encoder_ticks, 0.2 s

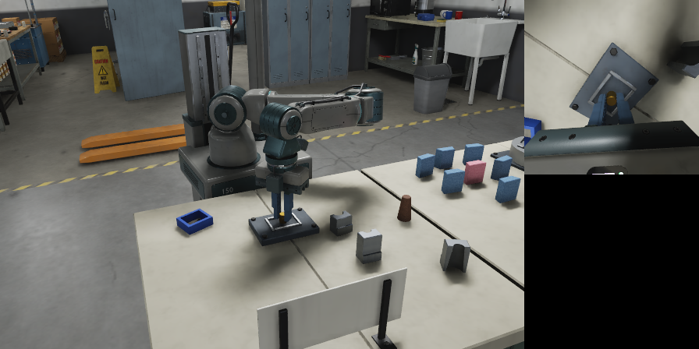R joints -55 88 -101 127 82 97 162, 444 -31 41, 0 0 -100, 82 58 0, 16. Torso joints 493. Base. Camera 1187 -413 537, -82 37 -43, 43 90 -4
1423,3048,900,3498,2977,3157,3887,16,493,0,0,2048

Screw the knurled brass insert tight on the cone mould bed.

1420,3036,909,3499,2972,3141,3681,34,494,0,0,2048
